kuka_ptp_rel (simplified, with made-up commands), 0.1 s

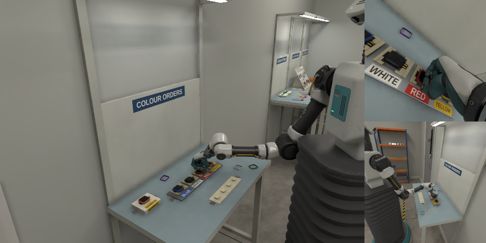R joints 16 7 75 -15 -59 38, 528 -340 16, 1 0 -100, 83 -56 1, 0, tips 18 40 101, 19 56 101, 7 44 69, -10 40 61, -21 40 55. Torso joints 447. Base. Camera 560 794 694, 4 -94 -33, -100 -3 -4

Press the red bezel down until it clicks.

PTP_REL {A1 0.21, A2 0.06, A3 0.90, A4 0.21, A5 -1.05, A6 -0.36}
GRIP(13.0)
SET_little({little_x -0.3, little_y 0.1, little_z -1.2})
